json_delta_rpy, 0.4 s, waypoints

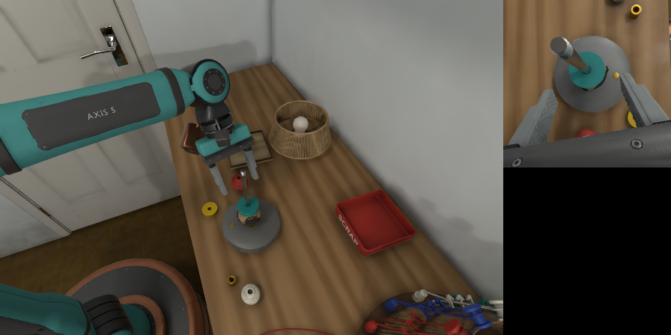R 497 190 963, 18 -43 -89, -92 -39 0, 70. Camera 518 -183 1441, 2 65 -76, 99 -12 -7

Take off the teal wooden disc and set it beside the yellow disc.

{"arm": {"position": {"x": 11.9, "y": -27.6, "z": -51.5}, "rotation": {"roll": 0.0, "pitch": -0.1, "yaw": 0.0}}}
